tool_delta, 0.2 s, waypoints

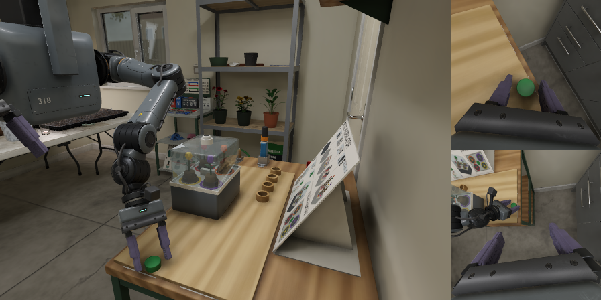R -351 149 379, 49 87 3, -22 15 -96, 94. L -163 406 449, 30 81 -50, -85 0 -52, 55. Base. Camera 436, 0 32 95, 100 0 0

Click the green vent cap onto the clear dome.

L500500500500500500470 B500500500
